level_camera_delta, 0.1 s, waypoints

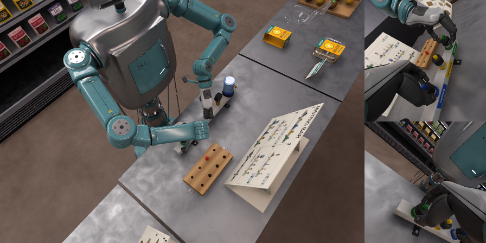R -83 960 499, 0 100 0, -65 0 76, 37, tips 15 21 125, 21 72 125, 4 73 125. L 29 961 637, 0 100 0, -24 0 97, 37, tips 16 -20 124, 22 -72 125, 4 -73 125. Base. Camera 1049, -8 85 52, 100 9 0

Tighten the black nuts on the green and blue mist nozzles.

R500501499500415500499t500500500i501501500m500500500 L502500498499414499500t500499500i500500500m500501500 B500500500
